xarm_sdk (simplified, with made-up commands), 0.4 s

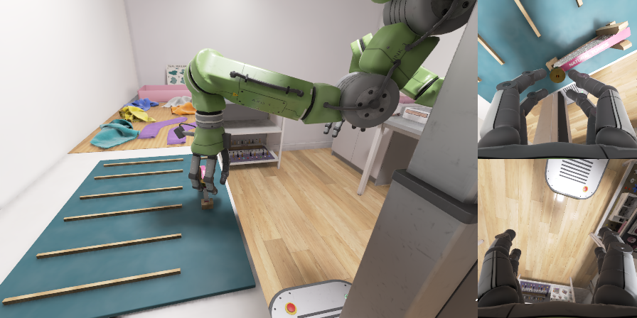R 332 -71 136, 0 0 -100, -28 96 0, 126, tips 18 -74 147, 18 74 147, -18 74 147, -18 -74 147. L 142 422 81, 0 0 -100, 85 -53 0, 33, tips 19 24 147, 18 -25 146, -18 -23 146, -18 23 146. Base. Camera -317 451 370, 88 -18 -44, -19 -98 2
right.set_servo_cartesian([332.0, -71.2, 136.0, 179.9, -0.1, -163.7])
right.set_gripper_position(850)
right.move_thumb(18.4, -73.8, 146.7)
right.move_index(18.4, 73.7, 146.7)
right.move_middle(-18.4, 73.7, 146.7)
right.move_ring(-18.4, -73.7, 146.7)
left.set_servo_cartesian([141.5, 422.4, 80.7, -179.8, 0.0, 58.0])
left.set_gripper_position(221)
left.move_thumb(18.7, 24.1, 146.5)
left.move_index(18.4, -24.6, 146.3)
left.move_middle(-18.4, -23.3, 146.3)
left.move_ring(-18.4, 23.4, 146.1)
base.move(0.0, 0.0, 0.0)

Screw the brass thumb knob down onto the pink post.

right.set_servo_cartesian([332.0, -71.3, 136.0, 179.8, -0.1, -163.7])
left.set_servo_cartesian([155.2, 421.1, 81.3, -179.8, -0.1, 103.8])
left.set_gripper_position(217)
left.move_thumb(18.7, 23.9, 146.5)
left.move_index(18.4, -24.7, 146.3)
left.move_middle(-18.4, -22.9, 146.3)
left.move_ring(-18.4, 23.1, 146.1)
base.move(-0.2, 0.0, 0.0)
